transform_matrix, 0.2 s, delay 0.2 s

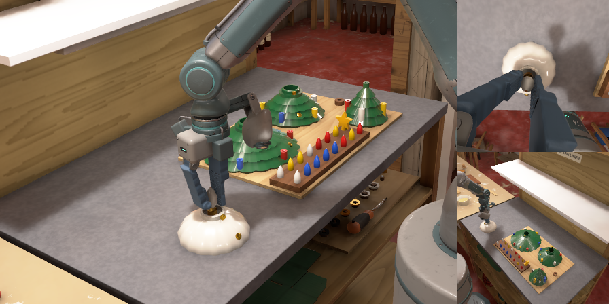R 405 299 77, 1 -1 -100, 0 -100 1, 20. Camera -447 891 690, 72 -53 -45, -61 -79 -6
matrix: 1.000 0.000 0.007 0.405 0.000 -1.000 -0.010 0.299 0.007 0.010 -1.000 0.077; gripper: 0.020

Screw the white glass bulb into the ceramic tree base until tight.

matrix: 0.604 -0.797 -0.001 0.398 -0.797 -0.604 -0.005 0.304 0.003 0.004 -1.000 0.076; gripper: 0.009
